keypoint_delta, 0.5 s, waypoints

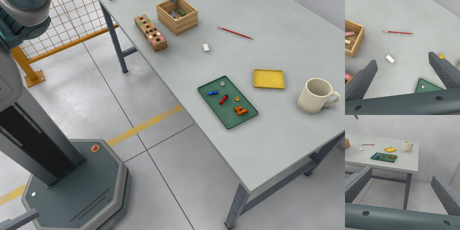R -271 502 71, 76 25 60, 60 7 -80, 128. L 5 497 832, 58 77 26, 76 -41 -50, 111. Camera 771, -7 82 57, 100 8 0

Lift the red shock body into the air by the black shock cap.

R501500500594371433405628566 L551563410462534522498484506
